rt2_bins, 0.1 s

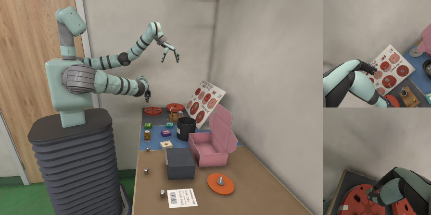R 520 192 112, 0 -1 -100, 82 57 -1, 1, tips 14 29 105, 14 47 106, 5 38 53. L 563 -77 441, 0 0 -100, -94 34 0, 81, tips 13 10 103, 18 -89 104, 3 -90 105. Base. Camera 29 -917 509, 46 81 -36, 87 -49 0

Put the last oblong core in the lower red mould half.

0 128 129 118 128 128 128 253 128 128 128 128 128 128 128 128 128 128 128 128 128 128 128 0 128 128 128 128 128 128 128 128 128 128 128 128
